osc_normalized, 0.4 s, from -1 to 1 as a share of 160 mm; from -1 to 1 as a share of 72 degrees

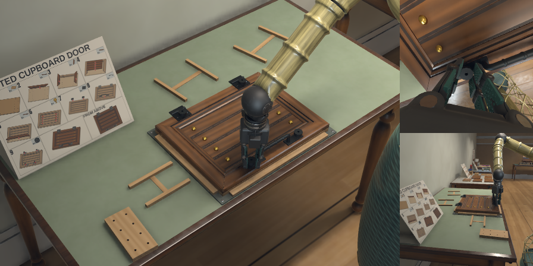R 565 94 64, 0 0 -100, -64 -77 0, 24. Base. Camera -282 962 1361, 56 -44 -70, -61 -79 1

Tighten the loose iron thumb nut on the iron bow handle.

[-0.001, 0.000, -0.005, -0.002, -0.003, -0.635, 0.74, 0.000, 0.000, 0.000]
